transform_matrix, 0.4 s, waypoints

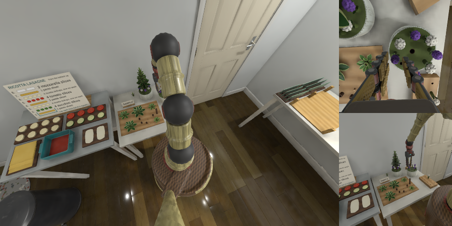R 478 -435 163, 0 0 -100, -62 -79 0, 29. Base. Camera 14 128 959, 27 -43 -86, -84 -54 0
matrix: 0.785 -0.619 0.000 0.478 -0.619 -0.785 -0.002 -0.435 0.001 0.002 -1.000 0.163; gripper: 0.029
base: 0.000 0.000 0.000

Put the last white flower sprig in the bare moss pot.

matrix: 0.855 -0.518 0.000 0.428 -0.518 -0.855 -0.002 -0.432 0.001 0.002 -1.000 0.203; gripper: 0.037
base: 0.000 0.000 0.001
